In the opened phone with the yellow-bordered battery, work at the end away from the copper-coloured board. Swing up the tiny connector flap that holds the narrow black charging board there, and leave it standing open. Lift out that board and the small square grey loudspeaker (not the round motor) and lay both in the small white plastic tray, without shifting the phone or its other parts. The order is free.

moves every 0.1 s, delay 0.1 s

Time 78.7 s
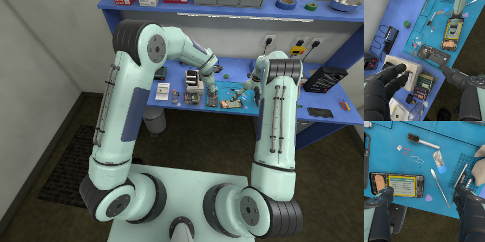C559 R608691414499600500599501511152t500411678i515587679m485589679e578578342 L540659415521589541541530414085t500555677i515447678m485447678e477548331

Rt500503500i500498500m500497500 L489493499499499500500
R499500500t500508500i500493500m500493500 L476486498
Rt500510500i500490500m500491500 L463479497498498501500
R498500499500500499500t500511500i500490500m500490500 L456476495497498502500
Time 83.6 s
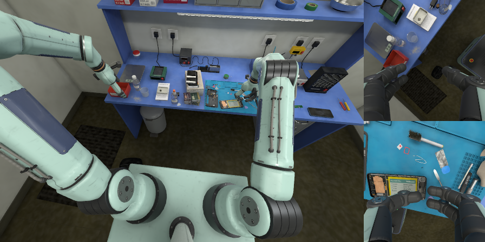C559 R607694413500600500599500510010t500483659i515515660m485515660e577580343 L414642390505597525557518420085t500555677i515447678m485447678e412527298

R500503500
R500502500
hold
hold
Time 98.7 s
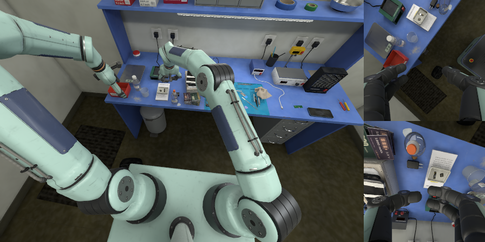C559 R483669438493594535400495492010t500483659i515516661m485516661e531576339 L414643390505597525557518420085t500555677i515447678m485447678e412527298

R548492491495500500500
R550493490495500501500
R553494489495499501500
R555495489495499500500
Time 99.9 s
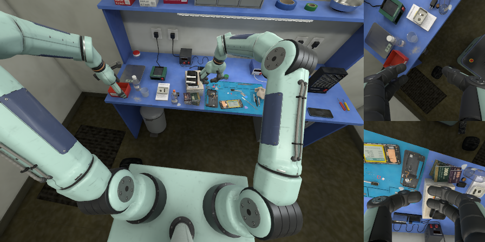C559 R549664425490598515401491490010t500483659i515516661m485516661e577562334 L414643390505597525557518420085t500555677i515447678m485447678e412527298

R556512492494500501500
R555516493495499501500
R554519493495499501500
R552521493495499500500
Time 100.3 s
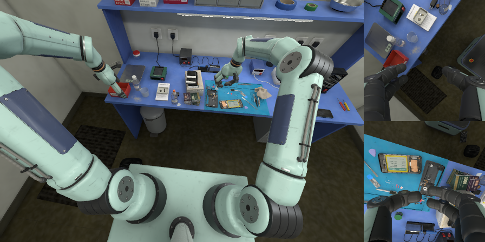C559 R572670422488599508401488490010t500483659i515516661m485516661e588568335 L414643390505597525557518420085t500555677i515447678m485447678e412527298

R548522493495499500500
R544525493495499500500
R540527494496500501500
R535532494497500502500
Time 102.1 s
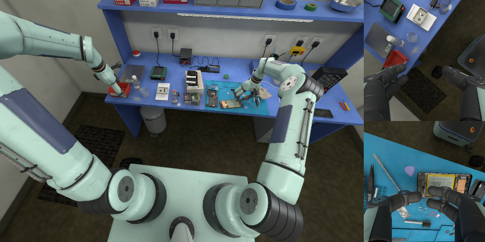C559 R604697417483599498402483490010t500483659i515516661m485516661e602592338 L414643390505597525557518420085t500555677i515447678m485447678e412527298

R499508500
R497504500
R495501499
R495499499
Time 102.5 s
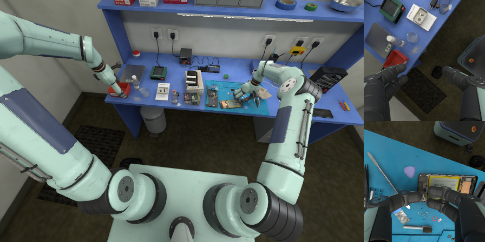C559 R604701416482598498402482489010t500483659i515516661m485516661e603594338 L414643390505597525557518420085t500555677i515447678m485447678e412527298

R497498500
R498498500
R497499500
R497499500
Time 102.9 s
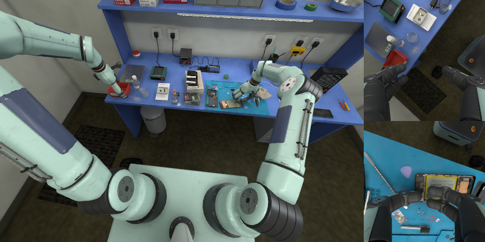C559 R602701416482598498402482489010t500483659i515516661m485516661e602593338 L414643390505597525557518420085t500555677i515447678m485447678e412527298

R497500500
hold
R501499500
R503498500
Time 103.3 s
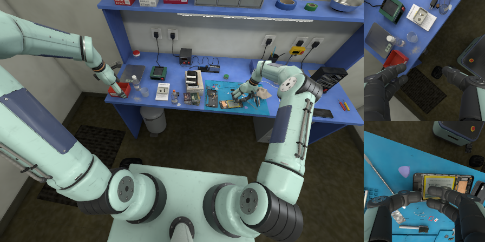C559 R601700416482598498402482489010t500483659i515516661m485516661e602593338 L414643390505597525557518420085t500555677i515447678m485447678e412527298

R505496500
R505493500
R505490500
R505490500
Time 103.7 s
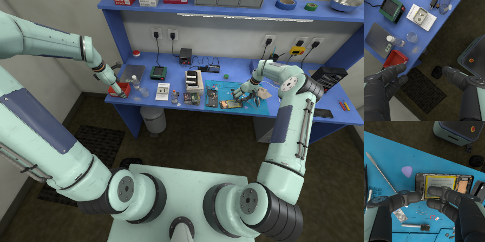C559 R603698416482598498402482489010t500483659i515516661m485516661e602592338 L414643390505597525557518420085t500555677i515447678m485447678e412527298

R504493500
hold
hold
R500500500
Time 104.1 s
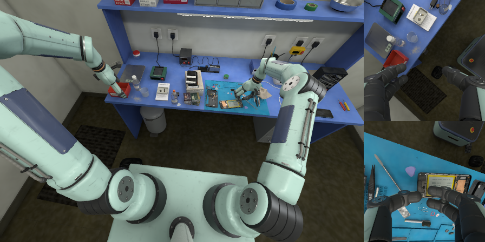C559 R604696416482598498402482489010t500483659i515516661m485516661e603591337 L414643390505597525557518420085t500555677i515447678m485447678e412527298

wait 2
R501488500
R502476499t500499500i500501500m500501500
R504464497t500496500i500504500m500504500
R504460494t500492500i500508499m500508499
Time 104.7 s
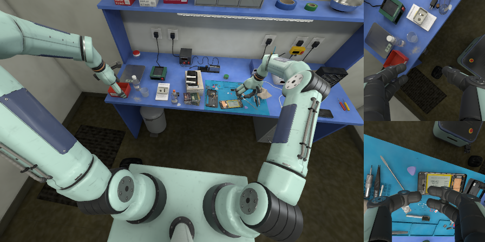C559 R605690416482598499402482489011t500483659i515516661m485516661e603588337 L414643390505597525557518420085t500555677i515447678m485447678e412527298

R507458491t500489501i500510500m500510500
R508460486t500488502i500512500m500512500
R511461480t500488501i500512500m500512500
R513463475t500489504i500512504m500512504
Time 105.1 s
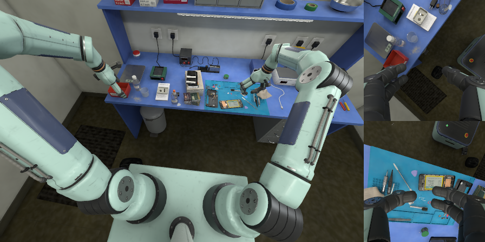C559 R608672411483598499402483489034t500470660i515527660m485527661e604576331 L414643390505597525557518420085t500555677i515447678m485447678e412527298

R515465469t500489508i500511509m500512509
R515468466t500489513i500508512m500508512
R513474470t500489513i500506511m500506511
R510483478t500489508i500512509m500511509
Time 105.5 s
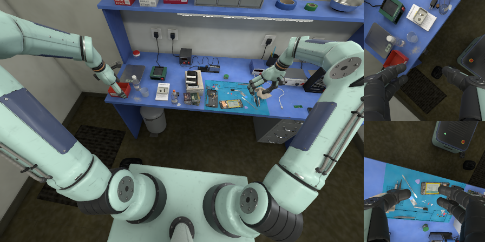C559 R614657398483598499402483489065t500454673i515542672m485542672e609558317 L414643390505597525557518420085t500555677i515447678m485447678e412527298

R505492489t500489504i500513506m500513506
Rt500489501i500514503m500514503
Rt500489500i500512501m500512501
R500501500t500489500i500512500m500512500
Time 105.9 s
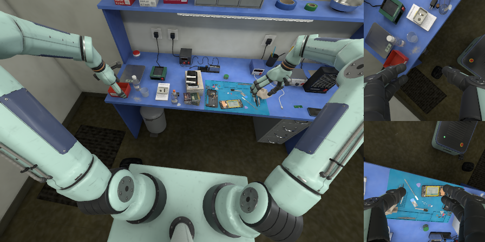C559 R616655395482598499402482489091t500442677i515556678m485556678e610555314 L414643390505597525557518420085t500555677i515447678m485447678e412527298

Rt500489500i500512500m500512500
Rt500488500i500512500m500512500
Rt500489500i500512500m500512500
Rt500489500i500511500m500511500
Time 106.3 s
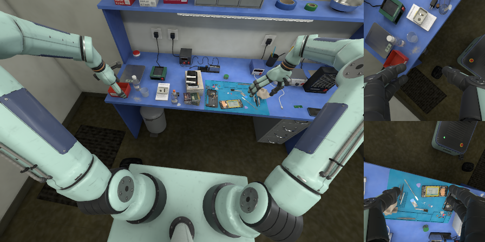C559 R616655395482598498402482489123t500426677i515572678m485572679e610556314 L414643390505597525557518420085t500555677i515447678m485447678e412527298

Ri500511499m500511499
Rt500489500i500511500m500511500
Rt500489500m500511500
Rt500493500i500507500
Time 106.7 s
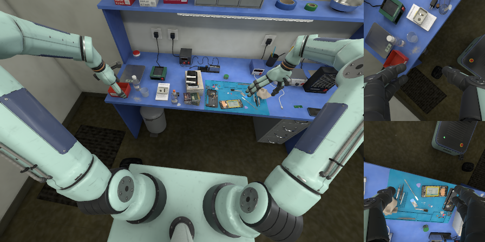C559 R616655395482598498402482489150t500413677i515586678m485587678e610556314 L414643390505597525557518420085t500555677i515447678m485447678e412527298

Ri500505500m500504500
Rt500497500
hold
hold
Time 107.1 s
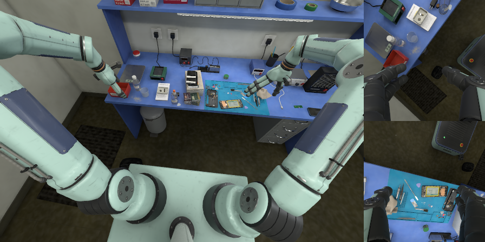C559 R616655395482598498402482489152t500408677i515591678m485591678e610556314 L414643390505597525557518420085t500555677i515447678m485447678e412527298

hold
hold
hold
hold
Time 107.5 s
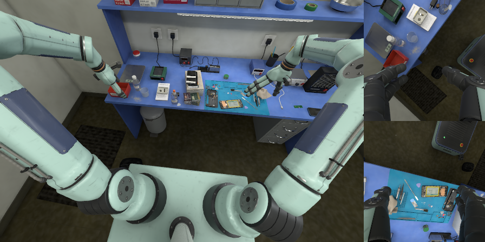C559 R616655395482598498402482489152t500407677i515591678m485591678e610556314 L414643390505597525557518420085t500555677i515447678m485447678e412527298

hold
hold
hold
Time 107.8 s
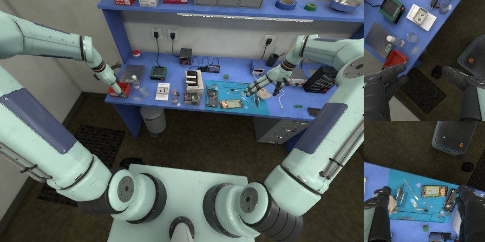C559 R616655395482598498402482489152t500407677i515591678m485591678e610556314 L414643390505597525557518420085t500555677i515447678m485447678e412527298

hold
hold
hold
hold
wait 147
done
